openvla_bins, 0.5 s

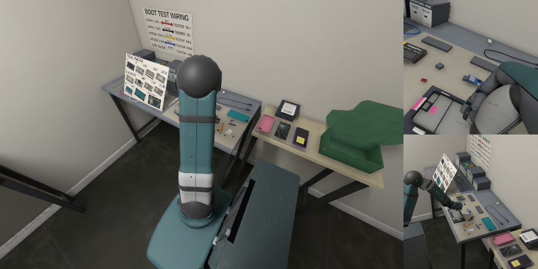R -19 -108 901, -36 43 83, 54 -63 56, 0, tips 22 47 81, 17 50 125, 6 43 78. Base. Head -59 50. Camera 1540, 0 -64 -77

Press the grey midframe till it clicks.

129 137 140 158 136 54 0 127 125 128 128 126 128 128 128 127 128 128 128 128 128
